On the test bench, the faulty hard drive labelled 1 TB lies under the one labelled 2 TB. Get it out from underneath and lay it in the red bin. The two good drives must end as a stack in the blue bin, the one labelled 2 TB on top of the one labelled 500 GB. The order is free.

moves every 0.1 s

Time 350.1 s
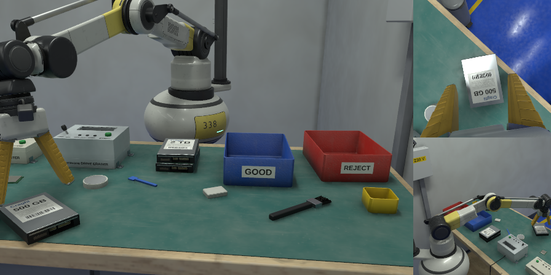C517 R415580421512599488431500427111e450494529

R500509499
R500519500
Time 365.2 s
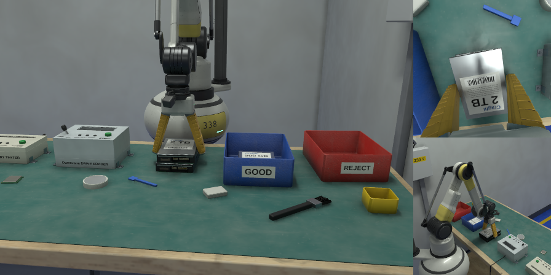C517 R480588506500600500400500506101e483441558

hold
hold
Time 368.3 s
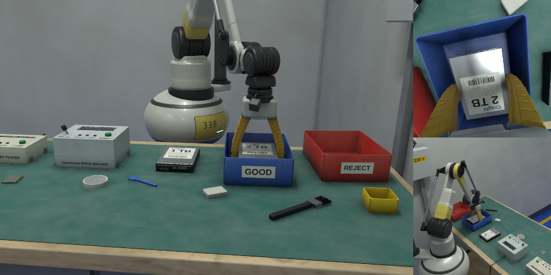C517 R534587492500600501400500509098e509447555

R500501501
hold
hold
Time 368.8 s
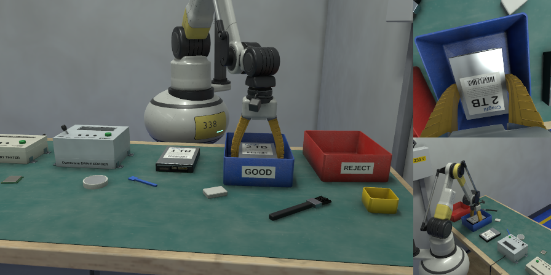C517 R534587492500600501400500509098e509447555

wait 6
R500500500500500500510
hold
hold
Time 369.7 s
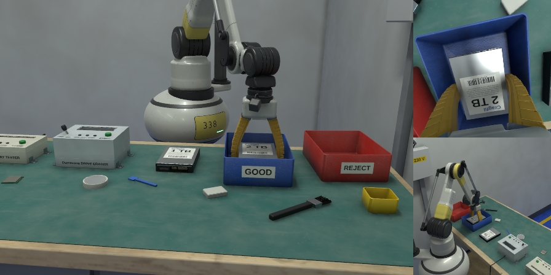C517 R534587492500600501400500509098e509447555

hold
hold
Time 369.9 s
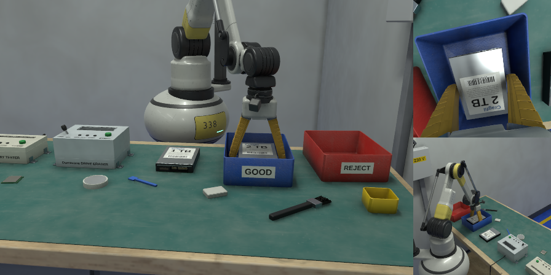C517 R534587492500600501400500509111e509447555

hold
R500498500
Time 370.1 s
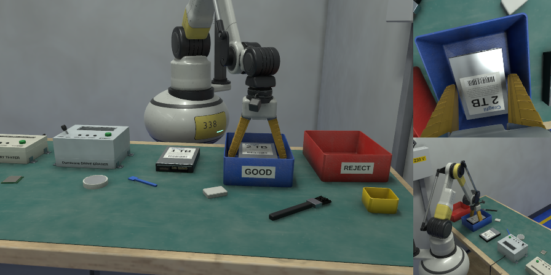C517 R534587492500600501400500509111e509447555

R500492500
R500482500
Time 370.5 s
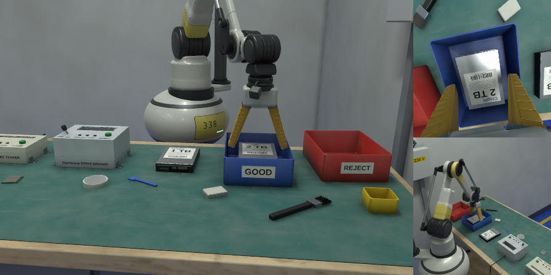C517 R534577492500600501400500509111e507443559

R478468506501500500500
R461480510502501500500
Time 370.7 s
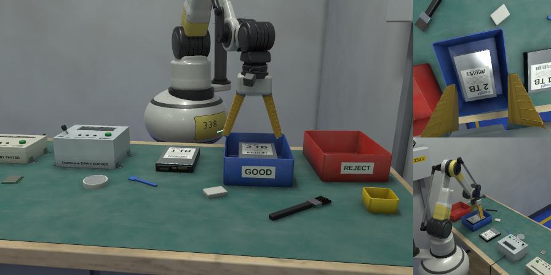C517 R528571494500600502400500509111e503439565

R451492511502501499500
R449501513502501500500
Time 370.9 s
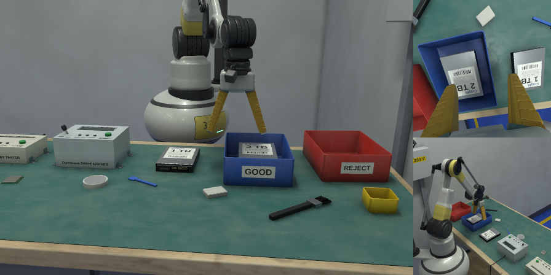C517 R517570496501600503401501510111e498436567

R448505514502501501500
R448506513503500501500
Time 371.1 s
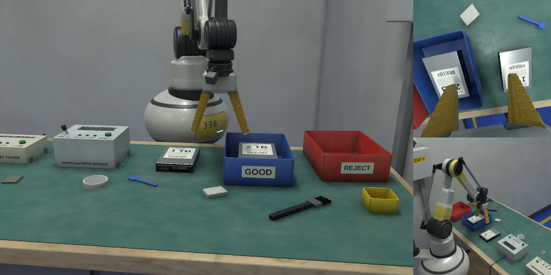C517 R506571499501600505401501511111e494435568

R448508512503500500500
R450510512503501501500
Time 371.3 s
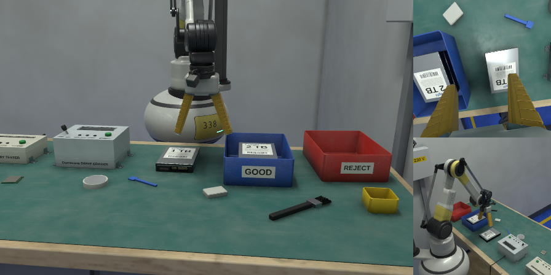C517 R495573502502600507401501511111e490435568

R455513511
R464515509502500501500
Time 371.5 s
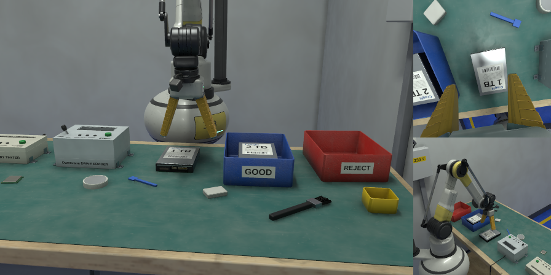C517 R486576504502600508401501511111e486436567

R477515506
R488513503
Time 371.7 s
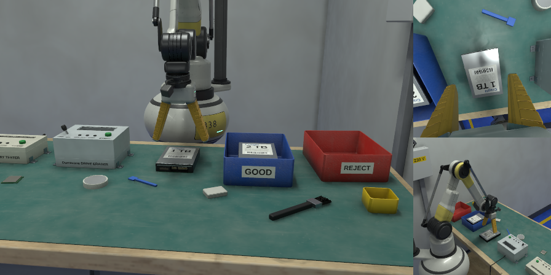C517 R481579505502600509401501511111e483437564

R496507501
hold
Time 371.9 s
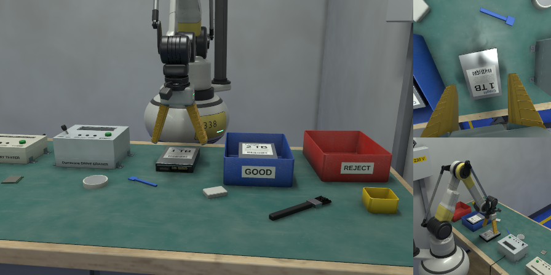C517 R481580505501600509401500511111e483438562

hold
R500502500
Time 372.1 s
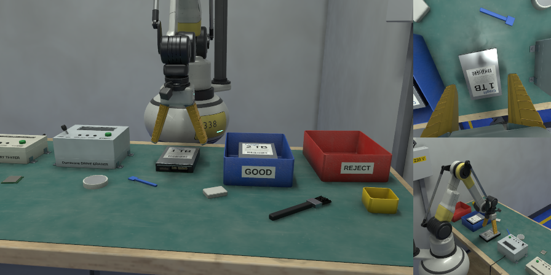C517 R481580505501600509401500511111e483438562

R499510500
R498519500
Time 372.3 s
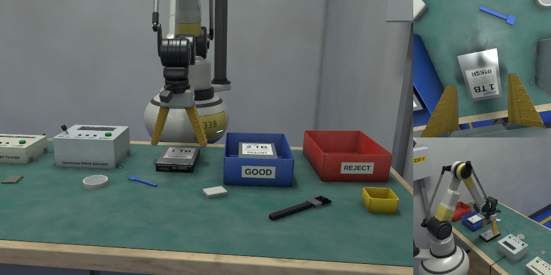C517 R481583505501600509401500511111e483439561

R498525500500501500500
R499527500
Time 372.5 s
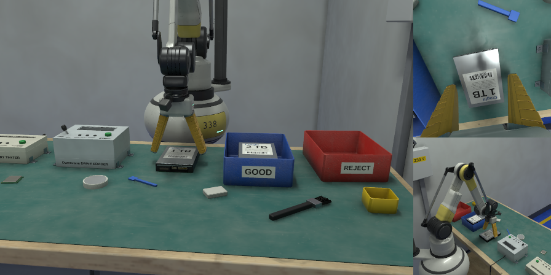C517 R480589505501600509401500512111e483442556

R499522500
R500515500
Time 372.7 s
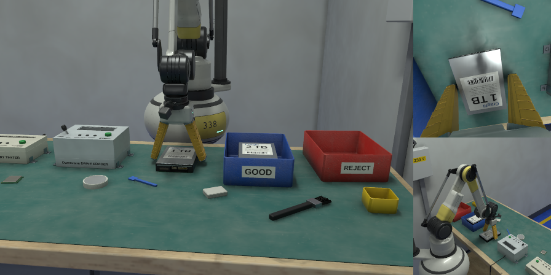C517 R480594505501600509401500512111e482446552

R500508501
hold
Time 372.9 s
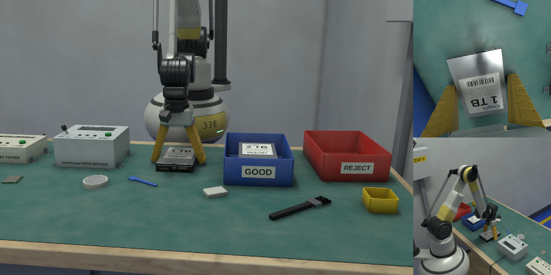C517 R480595506501600509401500512111e482447550

hold
hold
R500500499500500500479
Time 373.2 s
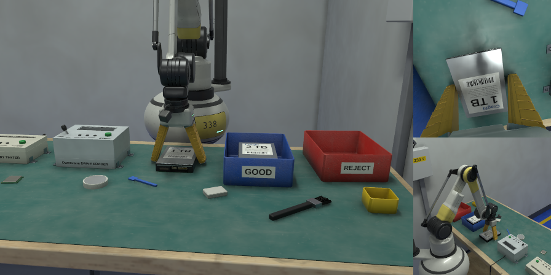C517 R480595506501600509401500512111e482448550

hold
R500500500
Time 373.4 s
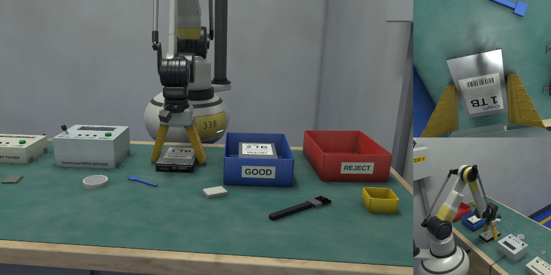C517 R480595505501600509401500512107e482448550

hold
hold
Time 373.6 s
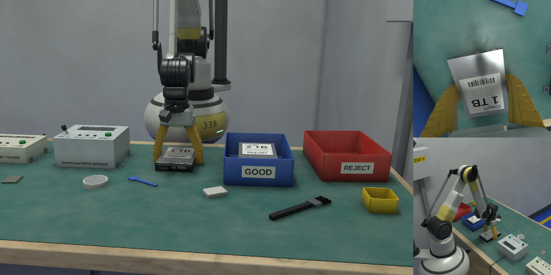C517 R480595506501600509401500512098e482448550

hold
R500495500
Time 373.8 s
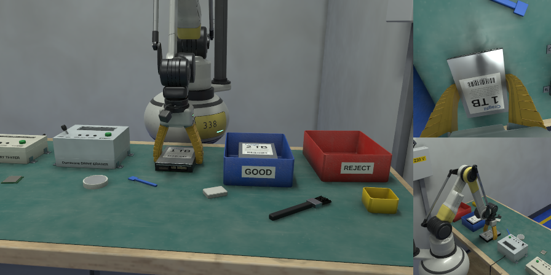C517 R480595505501600509401500512098e482448550

R500487500
R503475500
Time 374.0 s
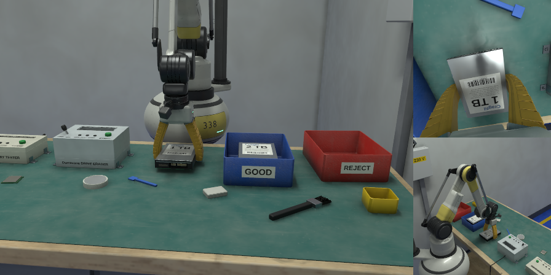C517 R480591505501600509401500512098e482446552

R507463500
R516458499500499501500
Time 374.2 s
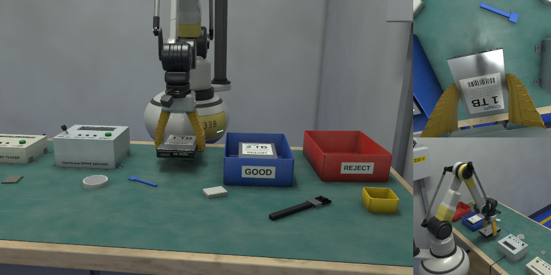C517 R482583505501600509401500512098e483441558

R528459499
R539467498500499500500
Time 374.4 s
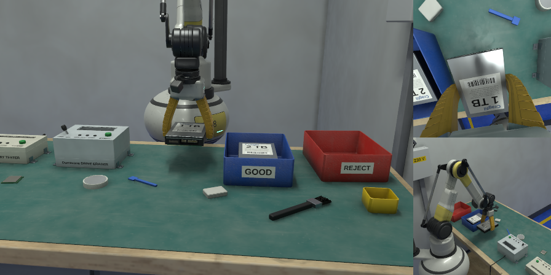C517 R489574505500600510401499511098e486436566

R546477497500498499500
R549485496
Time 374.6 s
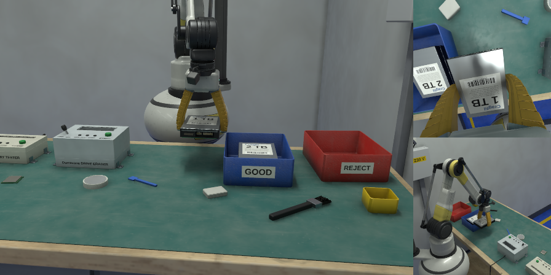C517 R500570504500600510400499509098e490434570

R552491496499499499500
R554496497499498499500
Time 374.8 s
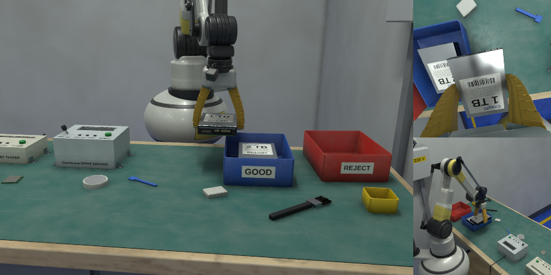C517 R511568503499600509400499509098e494433571

R553499497
R552501497500499499500
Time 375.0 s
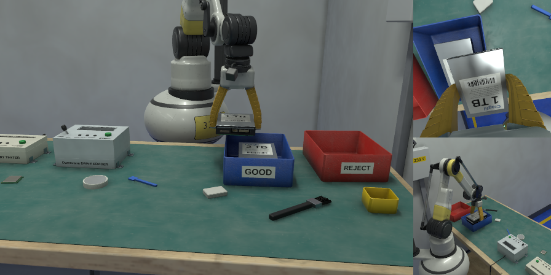C517 R522568503499600509400499508098e498434571

R553501496500499499500
R554500496500498499500
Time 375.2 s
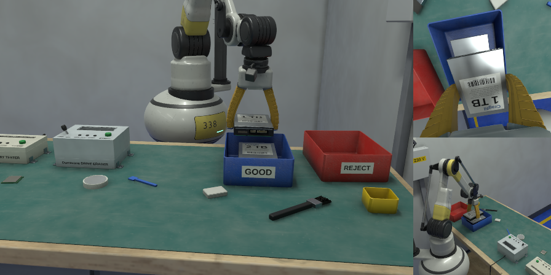C517 R534569502499600509400498506098e503436569

R553500496
R553501497500499498500
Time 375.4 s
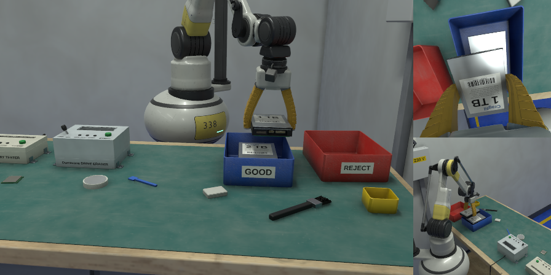C517 R545569502499600509400498505098e508438568

R554501497500499498500
R554501496500498499500
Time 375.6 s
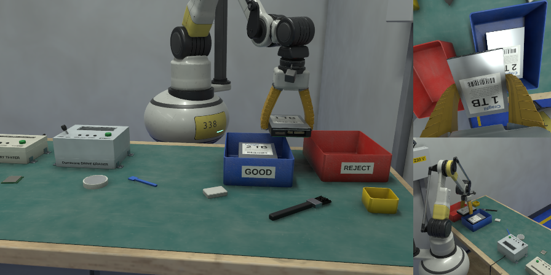C517 R557569501499600509400499504098e513440567

R552500496
R553500496500499499500
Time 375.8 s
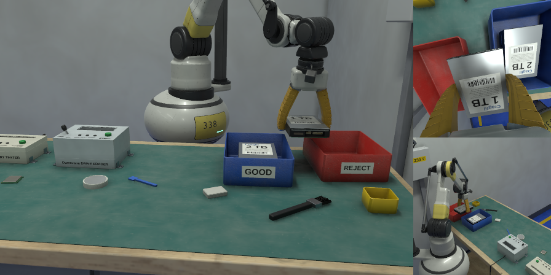C517 R569569500499600509400499503098e518443565

R553501496500498499500
R550503496
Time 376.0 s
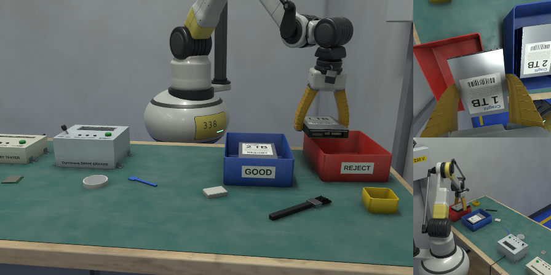C517 R580569500499600510400499502098e523447564

R545504497
R535505498
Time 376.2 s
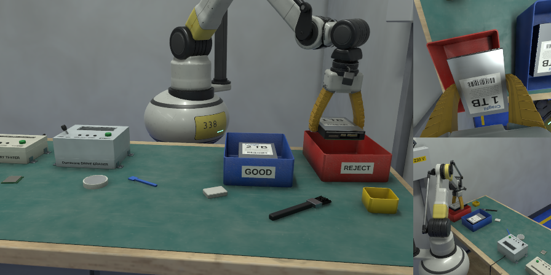C517 R590570499499600510400499502098e528450563

R523507498
R512507498
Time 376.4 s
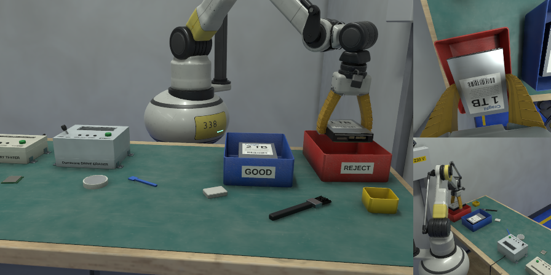C517 R594572499499600509400499502098e531453562

hold
hold
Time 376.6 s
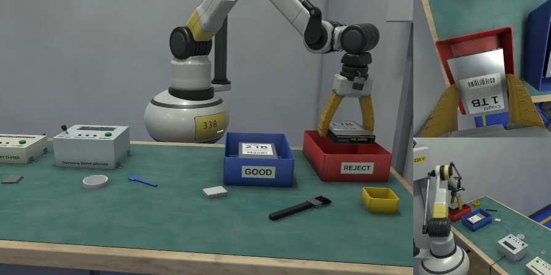C517 R594573499500600509400499502098e532454561

hold
hold
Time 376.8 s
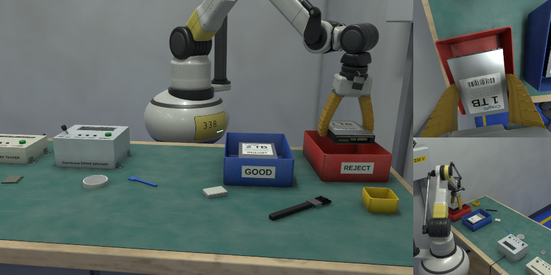C517 R594573499500600509400500502098e532454561

R500509499
R500520499500500499500
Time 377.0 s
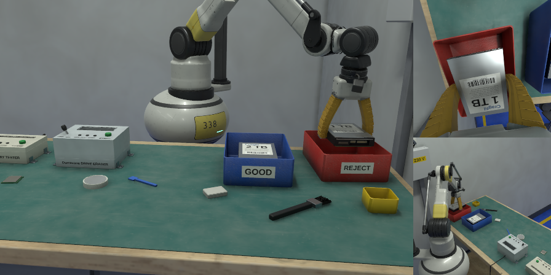C517 R594576499500600509400500502098e533455561

R500531499
R500535500
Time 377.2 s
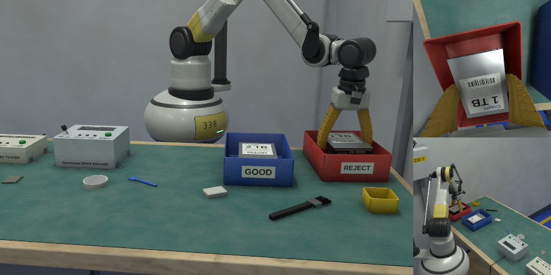C517 R594584498501600509400501502098e534458558

R500530500
R500522500
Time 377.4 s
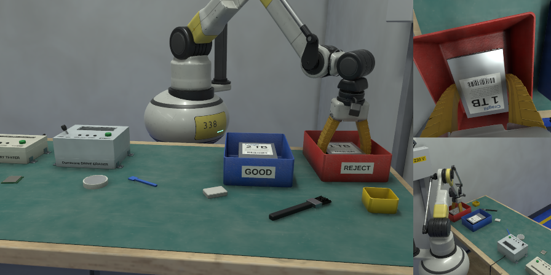C517 R594590498501600509400500502098e536462556

R499515500
R500509500
